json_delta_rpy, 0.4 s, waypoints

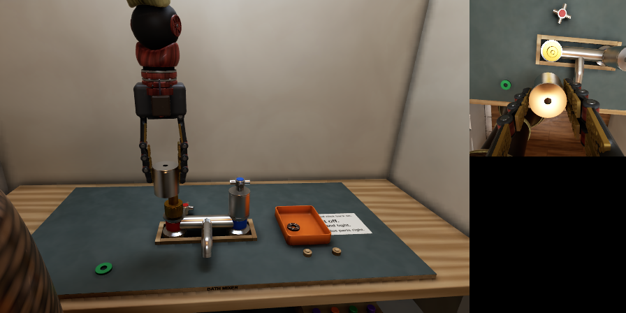R 523 -74 210, 2 0 -100, 36 -93 0, 51. Base. Camera -3 -287 448, 93 12 -34, 14 -99 3

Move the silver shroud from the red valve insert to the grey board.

{"arm": {"position": {"x": -34.4, "y": -6.7, "z": -93.5}, "rotation": {"roll": 0.1, "pitch": 0.8, "yaw": -6.4}, "grip": 0.32}, "base": {"forward": -0.1, "left": 0.0, "turn_left": 0.0}}
